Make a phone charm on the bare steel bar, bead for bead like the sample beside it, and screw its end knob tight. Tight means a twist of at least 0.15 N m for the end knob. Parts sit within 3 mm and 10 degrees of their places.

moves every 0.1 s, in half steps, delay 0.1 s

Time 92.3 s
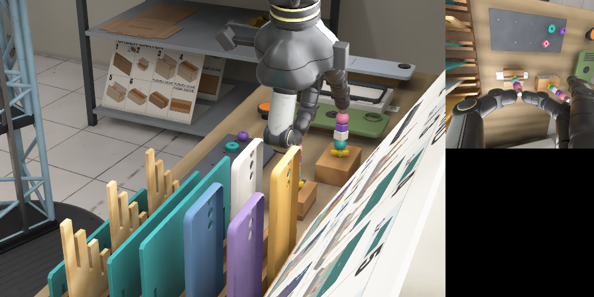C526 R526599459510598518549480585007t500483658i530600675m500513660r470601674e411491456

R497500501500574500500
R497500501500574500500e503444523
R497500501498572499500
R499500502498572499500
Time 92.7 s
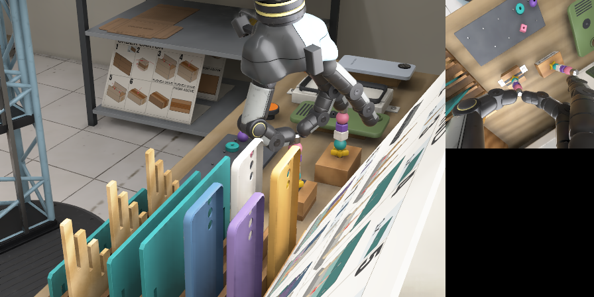C526 R526599459518598510587480545007t500483658i530599675m500513660r470601674e411479460

R499500502500572500500e529440539
R499500502500572500500
R499500502500572500500
R501500503498572499500e551446553
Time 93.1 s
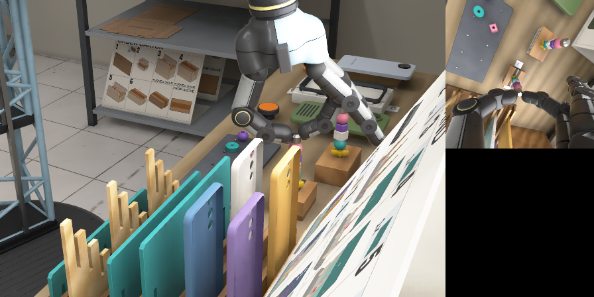C526 R525599459521598499598479494007t500483658i530599675m500513660r470601674e417466468

R502500501497572501500
R500500500499556502500
R502500501500528500500
hold
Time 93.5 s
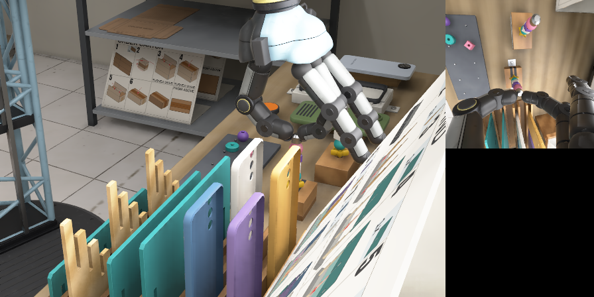C526 R526599459518598489583479448007t500483658i530599675m500513660r470601674e427456479

hold
hold
hold
hold
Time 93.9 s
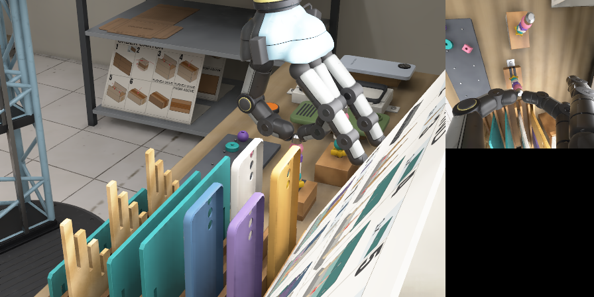C526 R526599459517598488581479445007t500483658i530599675m500513660r470601674e428455480

R500498500500496500500t500505498m500492496r500499500
R500498500500494500500t500501499m500498499r500499500
R500498500500486500500t500499500m500501500r500501500
R500500500500474500500r500501500
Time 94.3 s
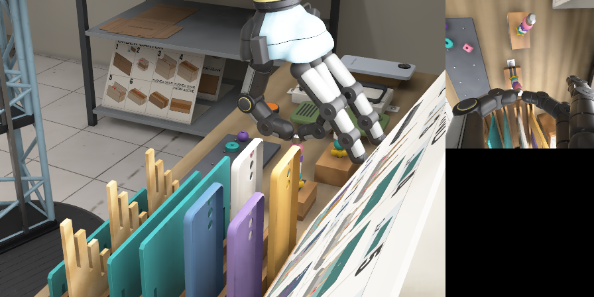C526 R526599459518598489582479447007t500483658i530599675m500513660r470600674e427456480

R498500499500456500500t500498500m500502500e464530462
R498500499500440500500t500497500i500506497m500504500r500505497
R497500497500430500500t500498500i500512492r500511493
R499500497503428499500i500513492m500502500r500516489
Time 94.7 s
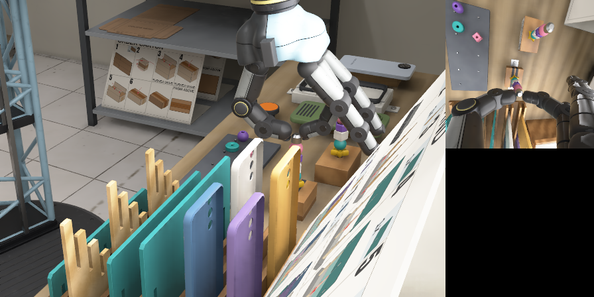C526 R526599460520598494595479475011t500481658i530601674m500515660r470602674e421461473

R500502500503430499500i500512491r500515488e454566449
R501502498501430498500i500512491r500511491
R501502498500428500500i500505496r500508493
R501500498500428500500i500506495r500505496e482566466
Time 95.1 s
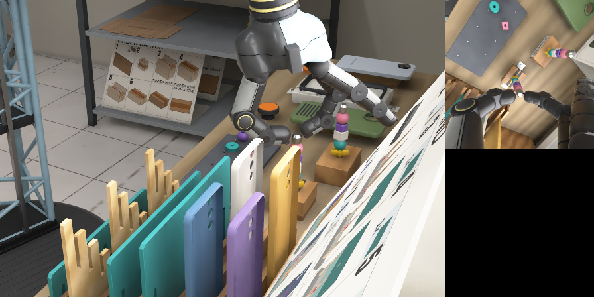C526 R525599459520598505594479527013t500480658i530615665m500517660r470619661e412474463

R500502500502426501500i500505496
R500502500502426501500i500505496r500502499
R503500499500424500500i500505496
R504500500501422498500i500503497e515552487
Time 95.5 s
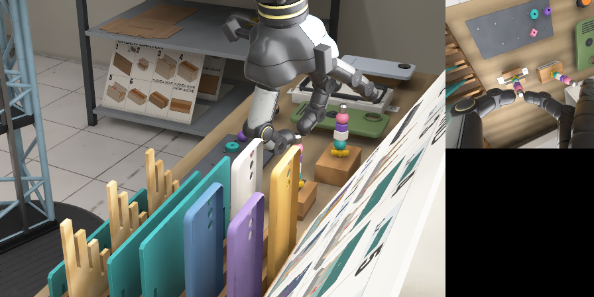C526 R525599459514598515566479572014t500480658i530622660m500517660r470624657e409487457

R502502501500422500500
R502502501500420500500e528542495
R504498502500418500500
R502500501500416500500e534532502
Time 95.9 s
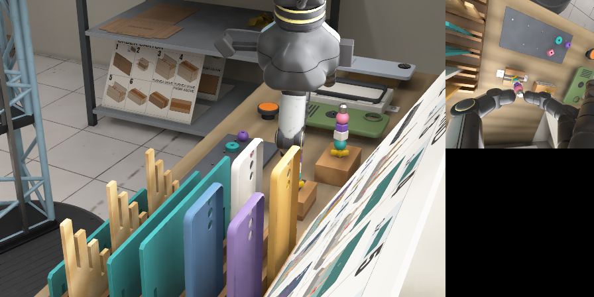C526 R525599459504598521514479597014t500480658i530624657m500517660r470625657e413497455

R502500501500416500500
R503502503499414502500e538520508
R503500503497414501500
R503500503497412501500e533510510
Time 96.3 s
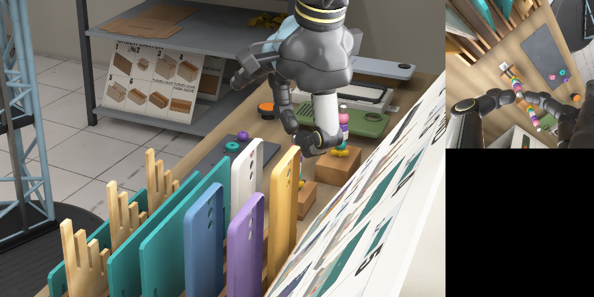C526 R525599459491598519453479586014t500480658i530625657m500517660r470625657e420503455

R501498503500410500500
R501500503500408500500e523504508
R501500503498408499500
R500500504497436501500
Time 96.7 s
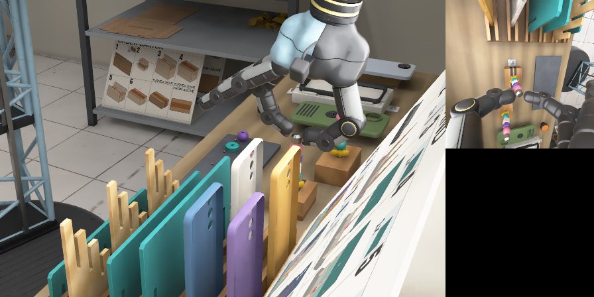C526 R525599459481598509410479538014t500480658i530625657m500517660r470625657e426505457

R499500502499474502500
hold
R500500500500500500500
hold
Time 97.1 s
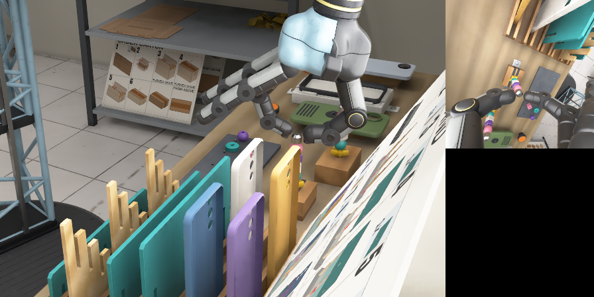C526 R525599459479598502403479510014t500480658i530625657m500517660r470625657e428504458

hold
hold
R498500499500502500500t500503500m500497500e497510497
R498500499500506500500t500505500m500495500e497508497
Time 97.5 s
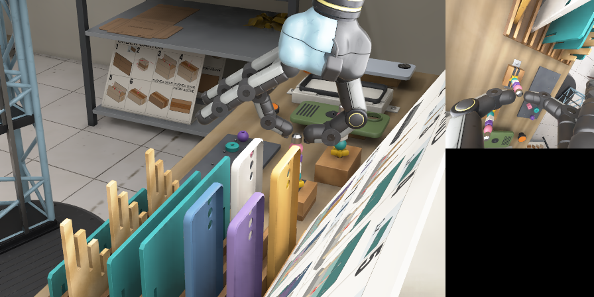C526 R525599460479598502403479510014t500480658i530625657m500517660r470625657e428504458

R500500500500510500500t500505500m500495500
R502500501500518500500t500504500m500495500
R500500500500546500500t500502498i500499501m500495497
R499500497500574500500i500496503m500494496r500498502e487504494
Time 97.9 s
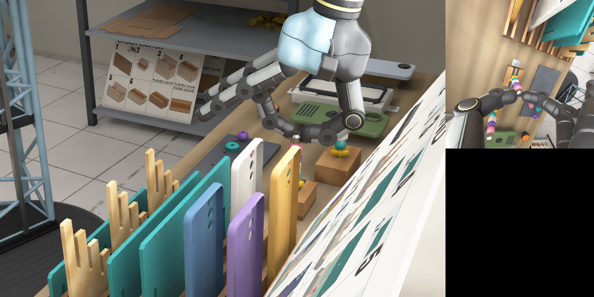C526 R525599460479598504404479518007t500484658i530625657m500514661r470625657e427504457

R498502495500588500500t500504497i500494505m500492495r500496503
R498500495500592500500i500494505m500492496r500496504e475496491
R497500497500592500500t500505498i500495504m500491496r500496503
R498500499500590500500t500506497i500495504m500490495r500495504e465488491
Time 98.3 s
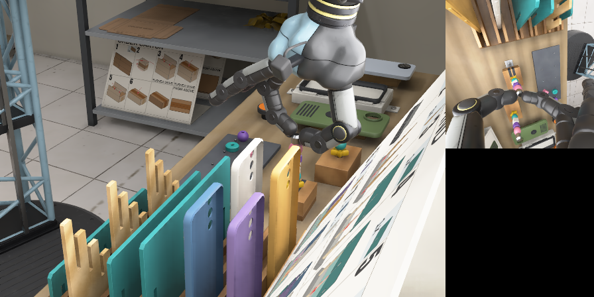C526 R525599459485598515432479570007t500483658i530619661m500513660r470621660e424504456

R498500499500588500500
R498500499500586500500t500507496i500496503m500489494r500495504e464482493
R496500498500584500500
R496500498500584500500t500508496i500497502m500487493r500496502
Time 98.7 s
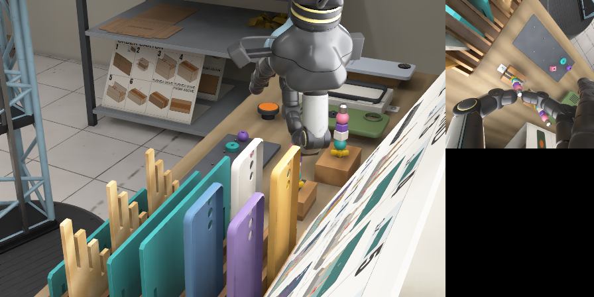C526 R526599459497598520490480597007t500483658i530614665m500513660r470616664e417500455

R497500501501582498500e467464501
R497500501501580498500t500509495i500497502m500486492r500497502
R496500500500578500500e479456508
R497500501500576500500i500497502m500484491r500497502
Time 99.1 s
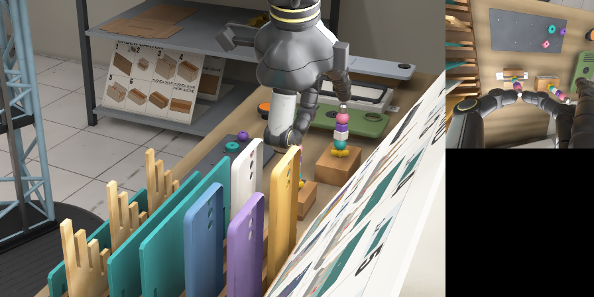C526 R526599459510598518548479585006t500484658i530611667m500513661r470612667e411492455

R497500501498576499500e494446519
R497500501498574499500t500510494i500498501m500483490r500497502
R497500501500572500500t500511494i500498501m500482490
R499500502500572500500e520440533
